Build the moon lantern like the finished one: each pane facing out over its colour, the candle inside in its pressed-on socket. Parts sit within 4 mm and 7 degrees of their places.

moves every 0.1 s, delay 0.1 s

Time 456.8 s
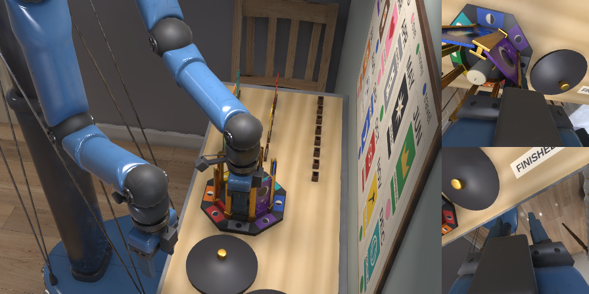C544 R474723397500600500449500414054e425685458 L517732441500600500481500402005e477661509

hold
hold
hold
hold
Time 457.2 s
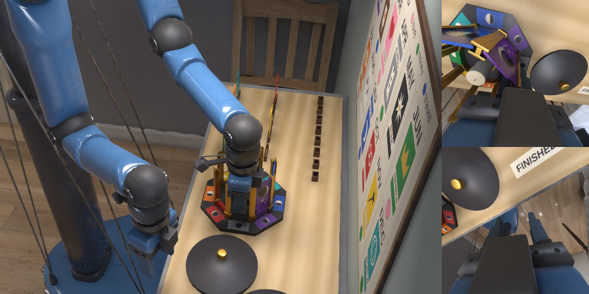C544 R474724397500600500449500414054e425685458 L517732441500600500481500402017e477661509

hold
hold
L500480500
L500459500
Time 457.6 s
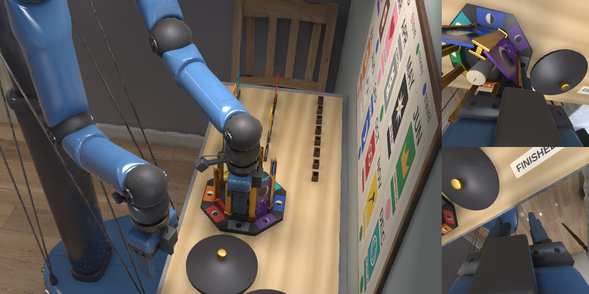C544 R474724397500600500449500414054e425685458 L517731441500600500481500402017e477661509

L500447501
L501444504500499500500
L505446514499495499500
L508455527498491499500
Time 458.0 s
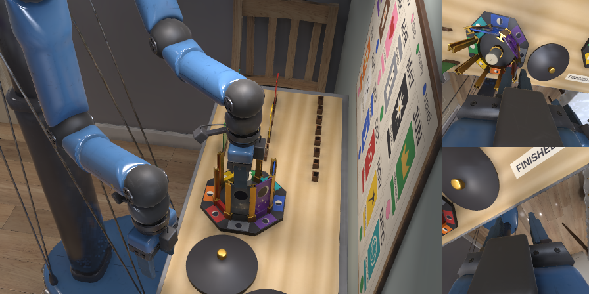C544 R474724397500600500449500414054e425685458 L518706444501600499484499401017e477663511

L511477541496486498500
L513497550494482496500
L511506555494478496500
L508507555495475497500
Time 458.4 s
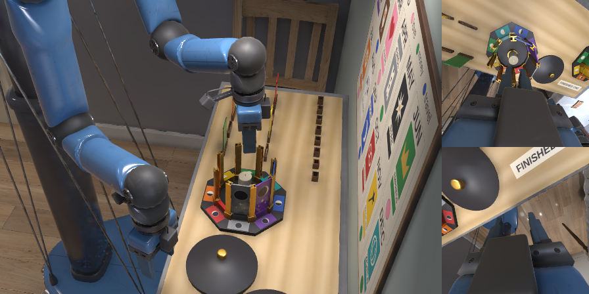C544 R474724397500600500449500414054e425685458 L523701461506600492506492400017e475670522

L505508554496474498500
L503508554497475499500
L501508554498475500500
L500508554499474500500
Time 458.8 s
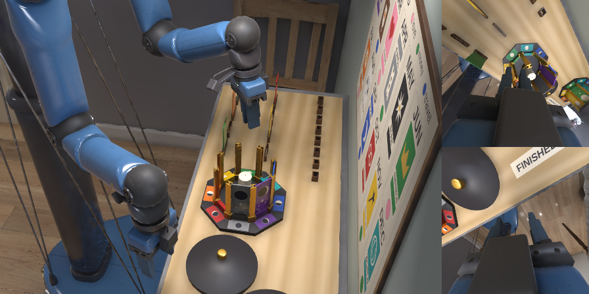C544 R474723397500600500449500414054e425685458 L525704485512599489542485411017e467680540

L499508554499475501500
L498508555498475501500
L497508555499475501500
L495508555500475502500
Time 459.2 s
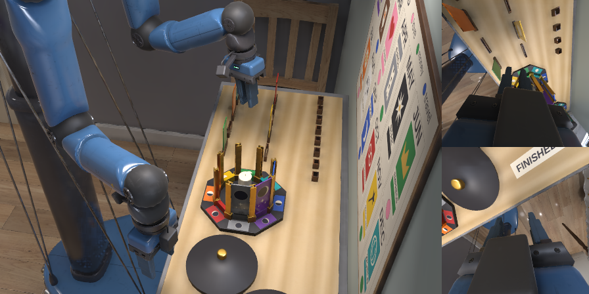C544 R474723397500600500449500414054e425685458 L524708512514599492576484437017e455684556

L495508555500475502500
L495508555501476503500
L495508556501479503500
L495508558501482503500
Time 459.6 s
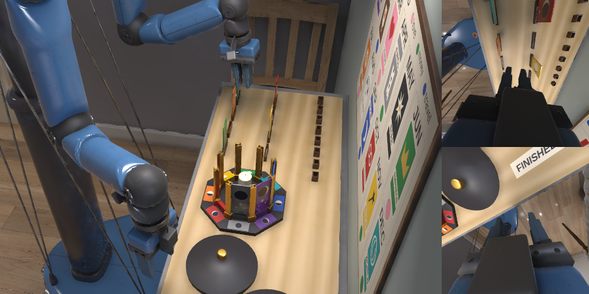C544 R474723397500600500449500414054e425685458 L522711533513599496593487465017e447685561

L495509557502487503500
L495510551502493504500
L496514535502497505500
L498517519501499504500
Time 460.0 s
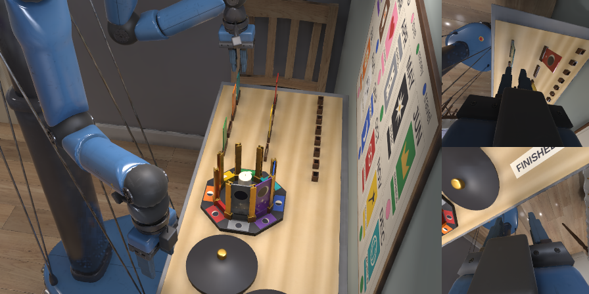C544 R474723397500600500449500414054e425685458 L519716557507600499598493482017e440685562

L500512507501500503500
hold
L500500500
hold
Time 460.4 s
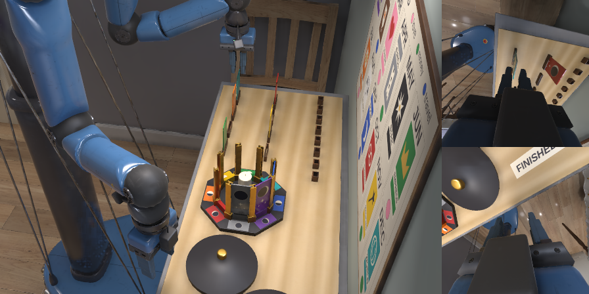C544 R474724397500600500449500414054e425685458 L519719559504600500598496482017e441685562

hold
hold
L501520500500501502500
L501539500500501504500
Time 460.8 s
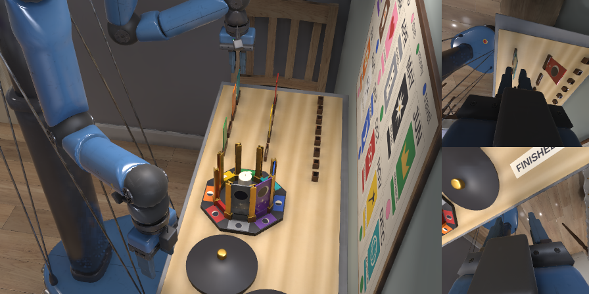C544 R474723397500600500449500414054e425685458 L519720559504600500598496481017e440685562

L500543501
L500538501
L499525500
L499512500500500500482
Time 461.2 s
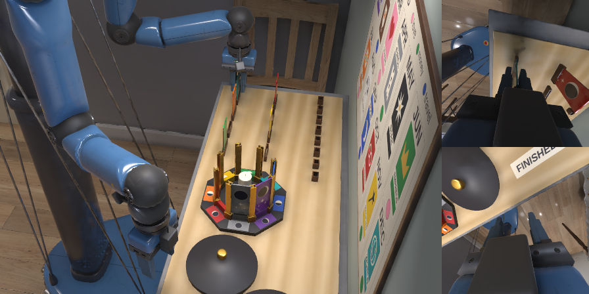C544 R474724397500600500449500414054e425685458 L519738560500600500598500481017e440684562

hold
hold
hold
L500500500
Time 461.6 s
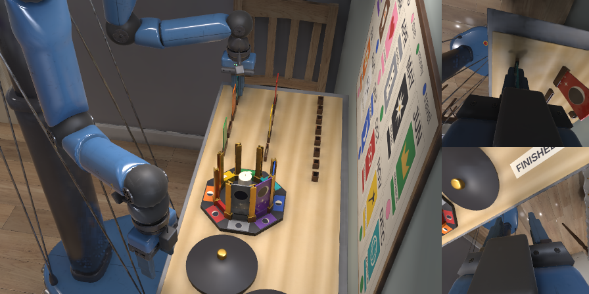C544 R474724397500600500449500414054e425685458 L519740560500600500598500481006e439684562

hold
L500497500
L500480499
L502462496500502500500
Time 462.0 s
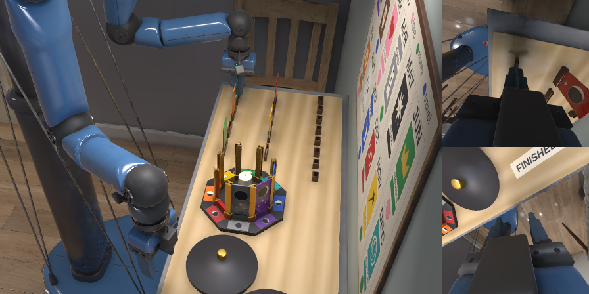C544 R474724397500600500449500414054e425685458 L519738559500600500598500481005e439684562

L509457484500509500500
L516461471500517500500
L517474463499525499500
L516486460498530499500
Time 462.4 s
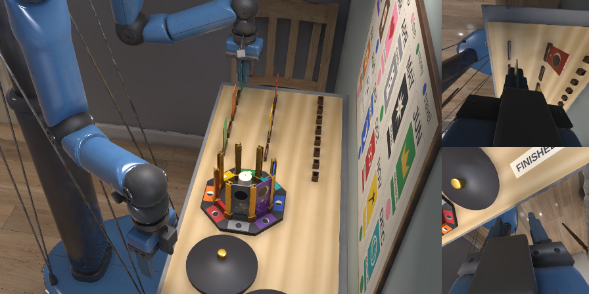C544 R474723397500600500449500414054e425685458 L524721551501600500593499463005e446685562

L513491460499533498500
L510491462499534496500
L507492463498534496500
L506492463499534497500
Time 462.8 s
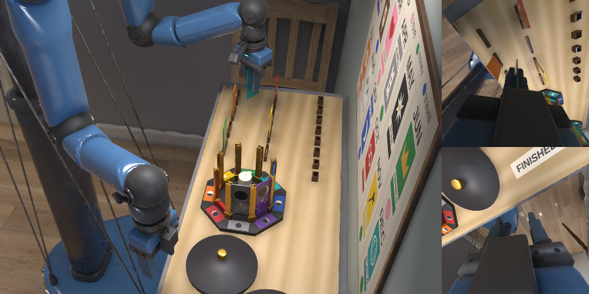C544 R474724397500600500449500414054e425685458 L529717533504600497563495423005e454684559

L505491462500534497500
L505491462500534498500
L505492463500534498500
L504492463500534497500
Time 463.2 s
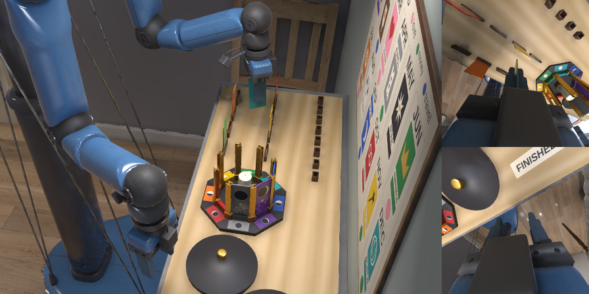C544 R474723397500600500449500414054e425685458 L531713517506600495516494401005e460683555

L503491462500534497500
L502491462501534498500
L501491463502534498500
L501492462502534498500
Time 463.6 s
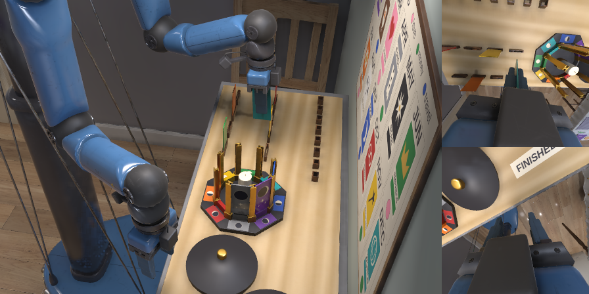C544 R474723397500600500449500414054e425685458 L533710500506600493464496407005e467681548

L502491459501533499500
L502490456501531498500
L501489452501524498500
L501490452500517498500
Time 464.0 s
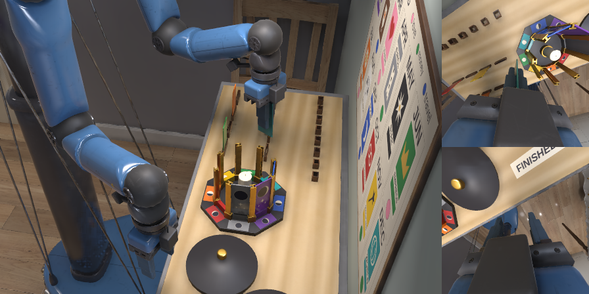C544 R474724397500600500449500414054e425685458 L533706481506600492425499434005e474677537

L501496463500510499500
L500502477
L500503490499500500500
hold
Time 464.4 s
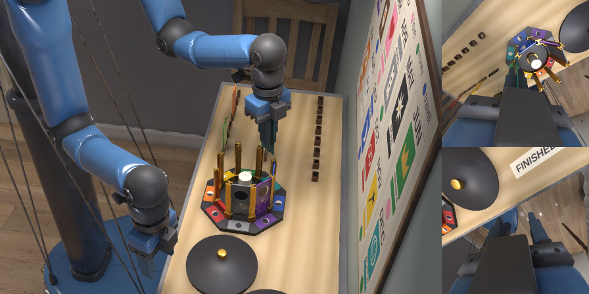C544 R474724397500600500449500414054e425685458 L533705467506600492417500444005e479672527

hold
hold
hold
hold
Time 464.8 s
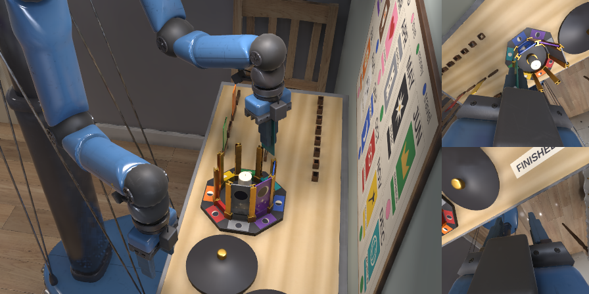C544 R474723397500600500449500414054e425685458 L534705467506599492417500444005e478672527

hold
L500501500
L500502500
L500503501499500499500
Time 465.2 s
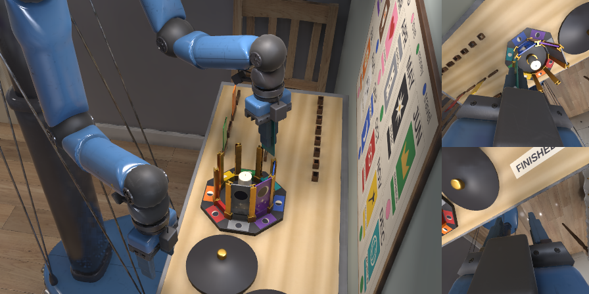C544 R474724397500600500449500414054e425685458 L534705467506599492417500444005e478672527

L500504502
L499505502500500500500
L499504500
L500504499501500501500
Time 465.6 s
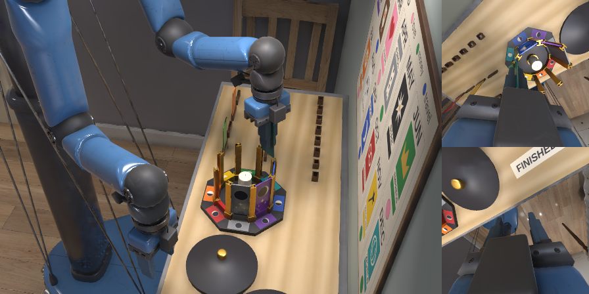C544 R474723397500600500449500414054e425685458 L533707467506599491417500444005e478672528

L501503499
hold
hold
hold
L500513500504500503500
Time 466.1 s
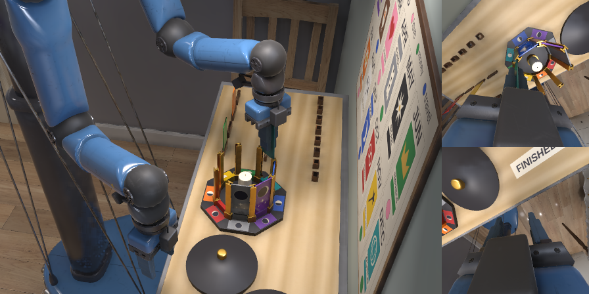C544 R474724397500600500449500414054e425685458 L534708467505600492417500444005e478672528

L500528499508500505500
L501536498
L501537498501500501500
L499534500
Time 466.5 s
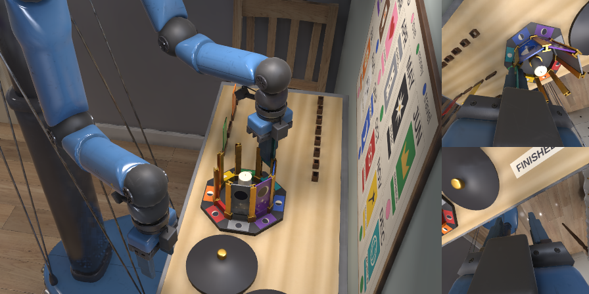C544 R474723397500600500449500414054e425685458 L534718466501600499417500444005e480670525

L499527501
L499518501
L500510500500500499512
hold
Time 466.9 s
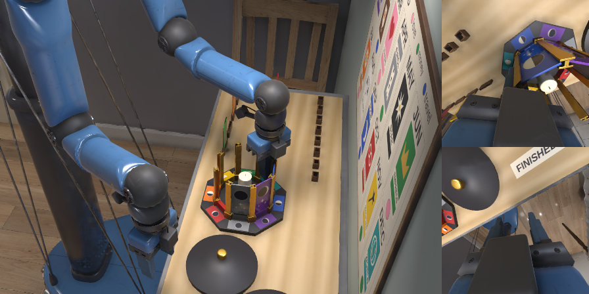C544 R474723397500600500449500414054e425685458 L534731467500600499417500444005e479671526

L500500500500500500500
L500500500
hold
hold
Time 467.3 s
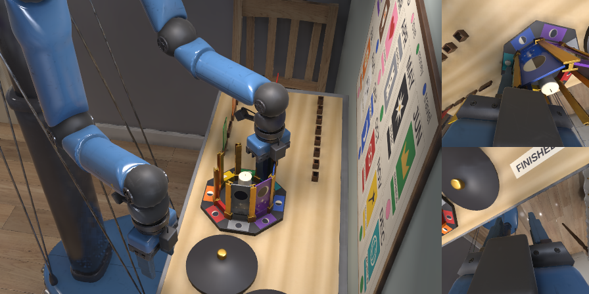C544 R474724397500600500449500414054e425685458 L534732466501600499417500444017e479671526

hold
hold
hold
L500478500
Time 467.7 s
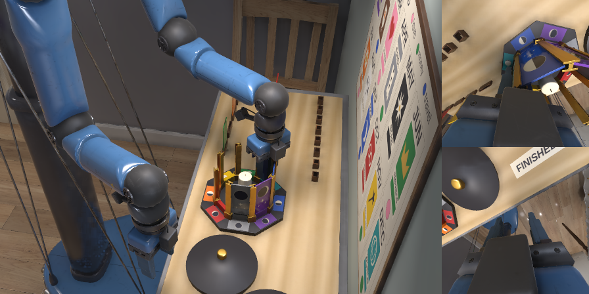C544 R474723397500600500449500414054e425685458 L534732466501600499417500444017e479671526

L500455500
L502441501500502500500
L505441504500506500500
L518461514501515500500
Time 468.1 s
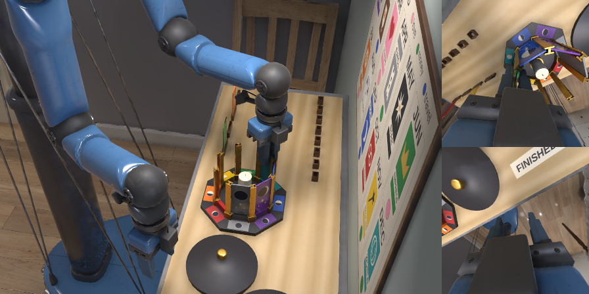C544 R474724397500600500449500414054e425685458 L534716467501600499417500445017e480670525

L531486527501524501500
L532503539501529501500
L526511547501531500500
L520514551501531500500
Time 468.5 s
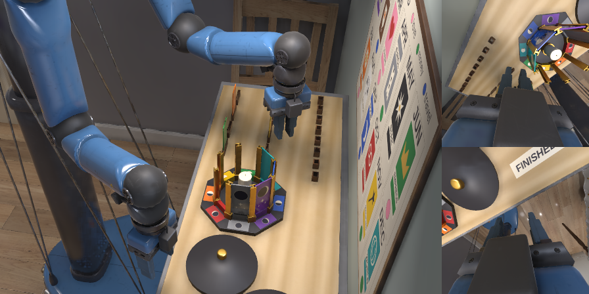C544 R474724397500600500449500414054e425685458 L546707480500600500402500480017e486669531

L516514552500529500500
L511513546500520500500
L508510538501511499500
L505505521501505499500
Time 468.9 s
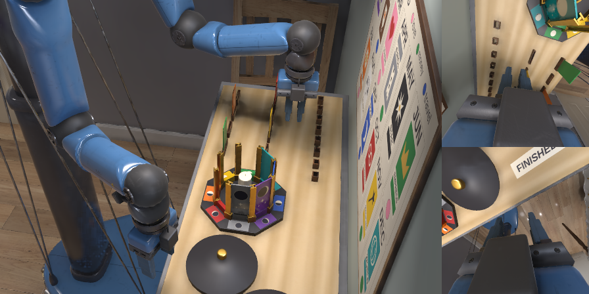C544 R474723397500600500449500414054e425685458 L553713501500600500401500516017e485673540

L502502506
hold
L500500499500500500500
B499501500
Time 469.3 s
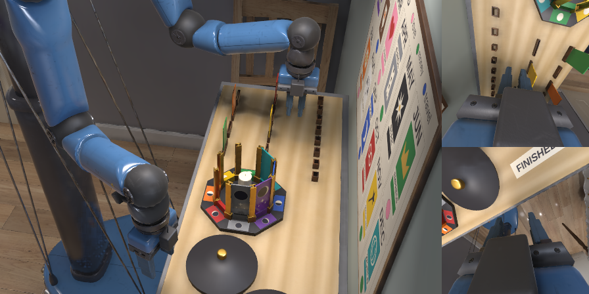C544 R474724397500600500449500414054e425685458 L554714504500600500402500518017e485674541

B493505500
B482512499
L498498502 B472519499
B467522499
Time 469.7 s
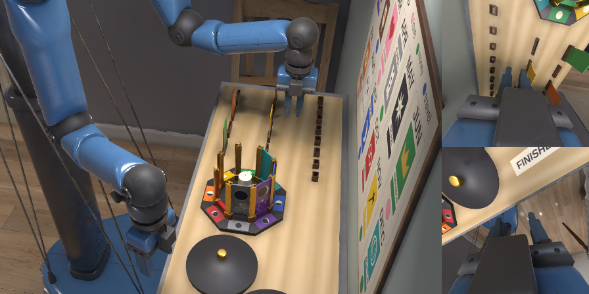C544 R471724400500600500449500414054e419685463 L551715507500600501402499519017e479674547

B470519499
B480513500
hold
hold
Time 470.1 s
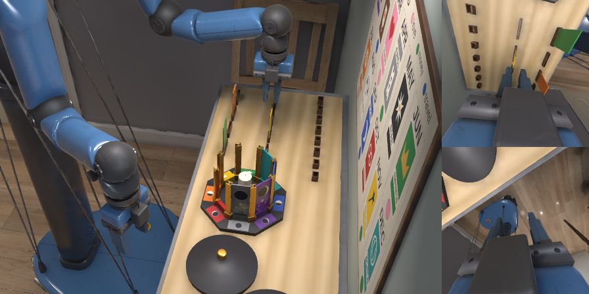C544 R458722413501600499449500414054e411685472 L538713520501600499402501519017e471674555

hold
hold
hold
hold
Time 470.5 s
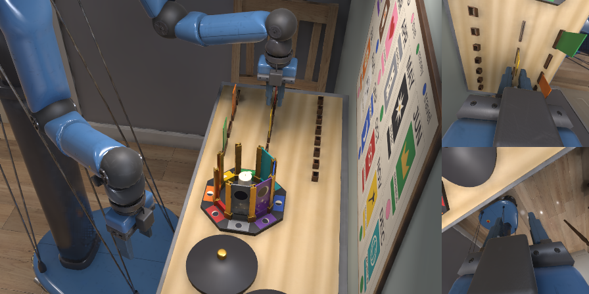C544 R462725409500600500449500414054e412685470 L542715516500600501402500519017e472674554

hold
hold
hold
hold
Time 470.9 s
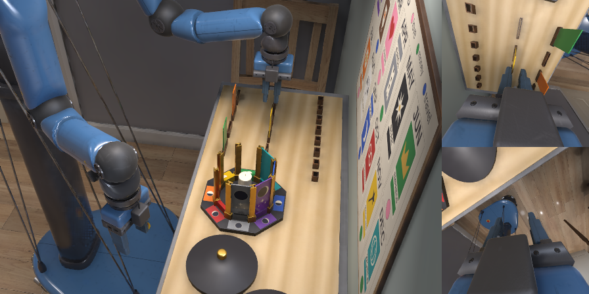C544 R459723411501600500449500414054e411685471 L539714518501600500402501519017e472674554

L502506498 B500500500
L500510500
L498509502
L498507501
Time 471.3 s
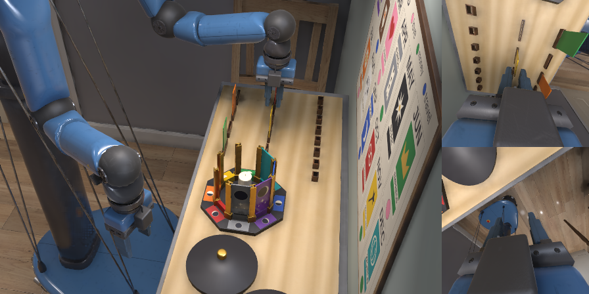C544 R461724410500600500449500414054e411685471 L541717517500600500402500519017e471674554

L499505500
L501504499
hold
hold
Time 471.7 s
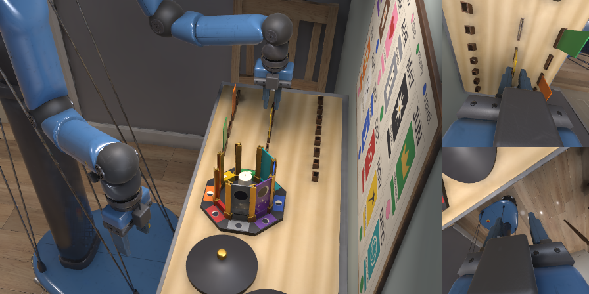C544 R460723411500600500449500414054e411685471 L540719517500600500402500519017e471674555

hold
hold
hold
hold
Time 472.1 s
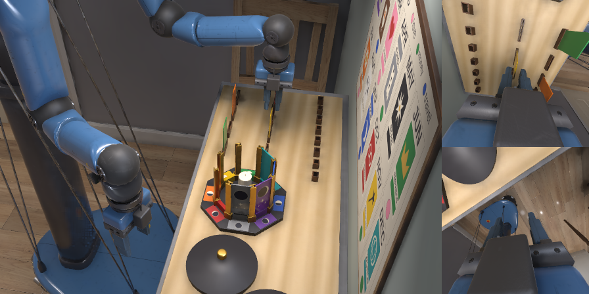C544 R460724410500600500449500414054e411685471 L541719517500600500402500519017e471674554

L500520500
L499539500
L499544500
L499538500
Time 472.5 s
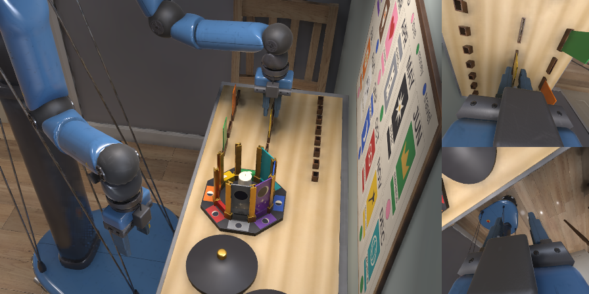C544 R460724410500600500449500414054e411685471 L540728517500600500402500519017e470674555

L499525501
L499512501500500500482
L500504500
hold
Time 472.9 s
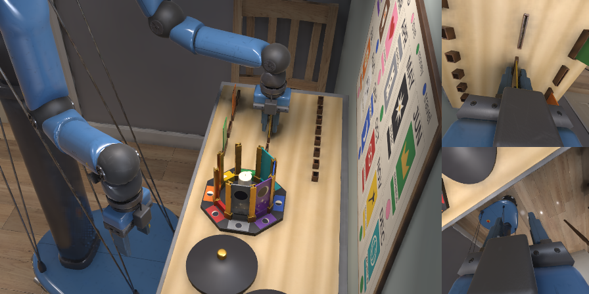C544 R460723410500600500449500414054e411685471 L540740517500600500402500519017e470674555

hold
hold
hold
L499496500
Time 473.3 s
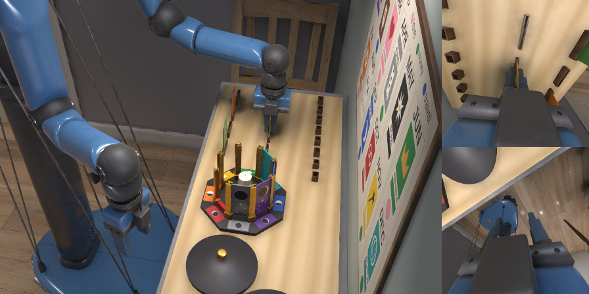C544 R460724410500600500449500414054e411685471 L540740517500600500402500519006e470674555

L499480500
L497462497500501500500
L492453488500507499500
L486452478501513499500
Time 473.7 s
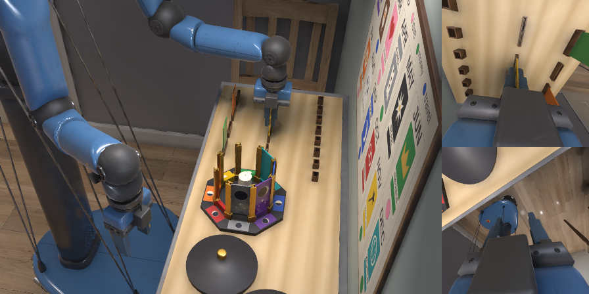C544 R460724410500600500449500414054e411685471 L540731517500600500402500519005e470675555

L480460469502519499500
L476469462503524498500
L474476458503525498500
L473479456503525498500
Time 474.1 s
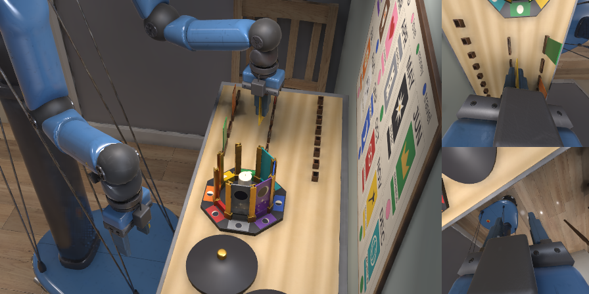C544 R460724410500600500449500414054e411685471 L530713502504600503413502549005e467673547

L472482456503525499500
L471484456503524499500
L472487457502519499500
L474491460501513499500
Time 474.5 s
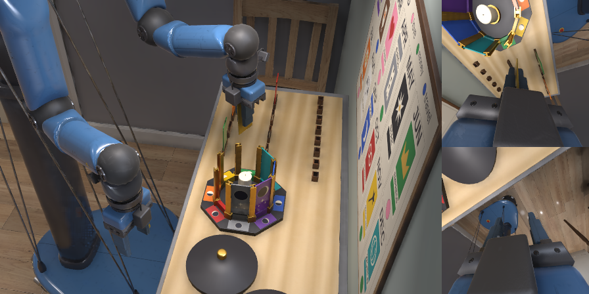C544 R460724410500600500449500414054e411685471 L519706485507600505434501575005e465671539

L481498470501507500500
L489504482
L495504492
hold
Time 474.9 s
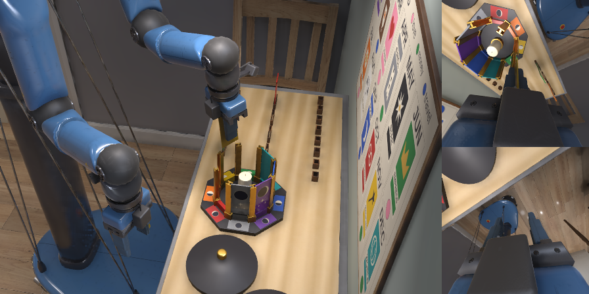C544 R460724410500600500449500414054e411685471 L511705471508599506444499583005e463668531

hold
hold
hold
hold
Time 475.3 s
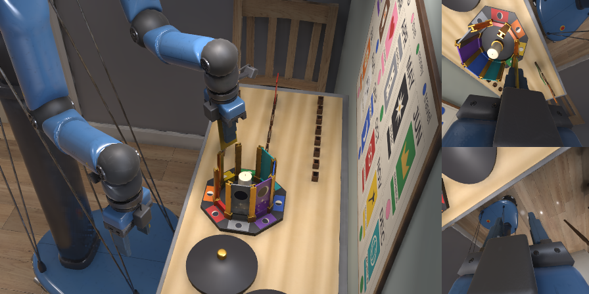C544 R460723411500600500449500414054e411685471 L510705471508599506444500583005e462668531

L501501500
L501502501
L501503501
L499504501
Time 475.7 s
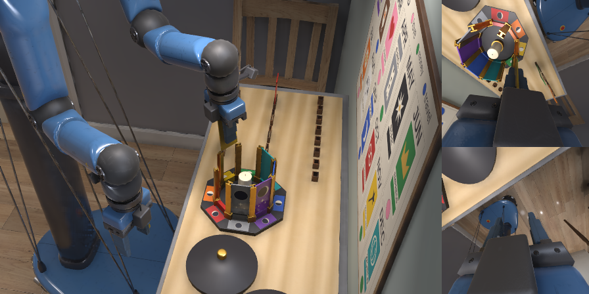C544 R460724410500600500449500414054e411685471 L511705471508599506444500583005e463668531

L498505500
L498505499499500500500
L500505500499500501500
L501504501
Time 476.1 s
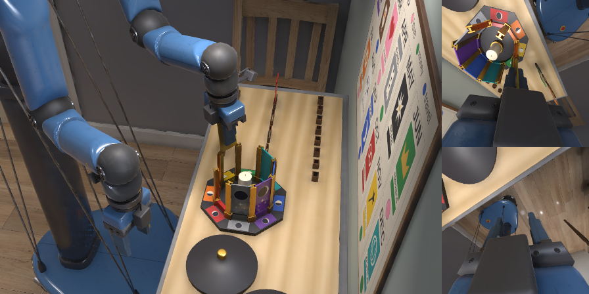C544 R460724410500600500449500414054e411685471 L510708471508600505444500583005e462668532

L501502500499500501500
L500500500
hold
hold
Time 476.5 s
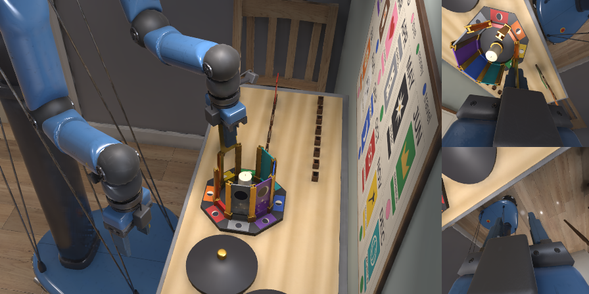C544 R460724410500600500449500414054e411685471 L511709471507600504444500583005e462669532

L500513500498500504500
L502528501495500507500
L502536502496500505500
L501537501
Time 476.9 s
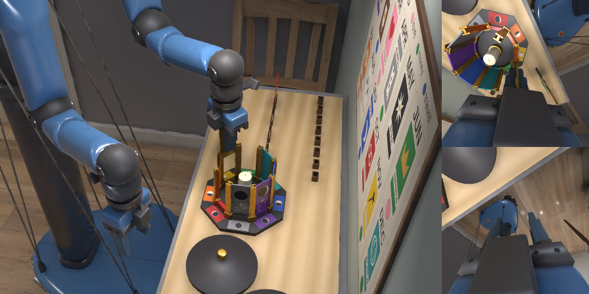C544 R460724410500600500449500414054e411685471 L511715471501600501444500583005e463669534

L500533500
L499527500
L499519500
L499511500500500500512
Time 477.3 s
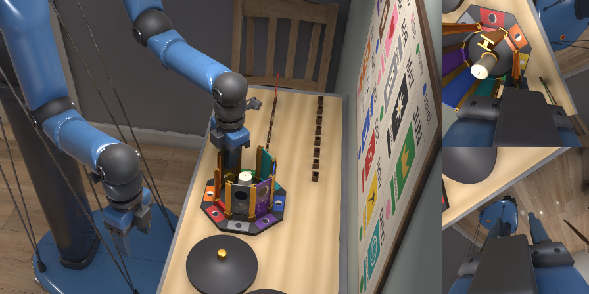C544 R460724410500600500449500414054e411685471 L511730471500600500444500583005e463670535

hold
hold
L500500500
hold
